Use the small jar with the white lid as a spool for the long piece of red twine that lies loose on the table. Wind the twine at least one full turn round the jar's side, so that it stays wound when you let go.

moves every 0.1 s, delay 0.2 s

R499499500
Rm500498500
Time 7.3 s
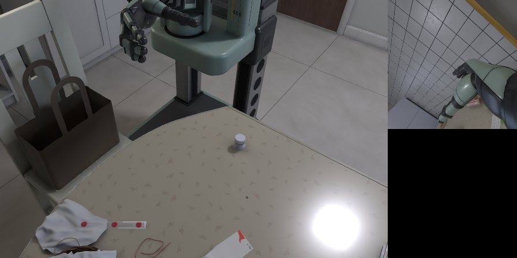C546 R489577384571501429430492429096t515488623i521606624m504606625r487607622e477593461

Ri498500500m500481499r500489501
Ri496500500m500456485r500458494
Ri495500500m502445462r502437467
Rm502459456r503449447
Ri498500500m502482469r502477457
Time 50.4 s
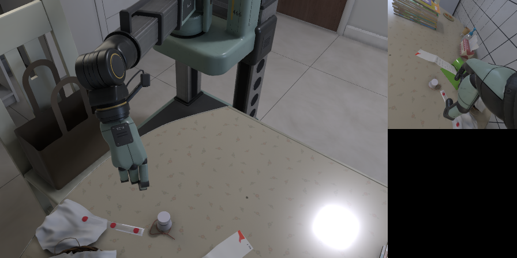C546 R470650364497600506541507409034t516513609i515580610m506543574r490540566e462603408

done
